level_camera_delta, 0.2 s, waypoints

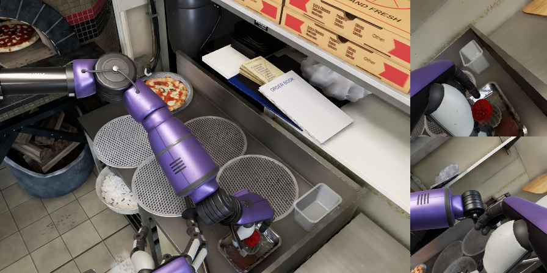R -104 916 506, -7 34 94, 100 0 8, 106, tips 26 16 218, 41 148 219, 11 148 219, -17 71 116, -37 68 104. L 166 1151 618, 0 100 0, -80 0 -60, 54, tips 26 -26 218, 26 -137 219, 11 -76 130, -17 -71 115, -37 -69 104. Camera 2106, 0 72 69, 100 0 0

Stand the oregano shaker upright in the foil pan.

R500500500500500500499t501500500i500500500m500500500r500500500l500500500 L500482500500500500501t500500500i500500500m500500500r500501500l500500500
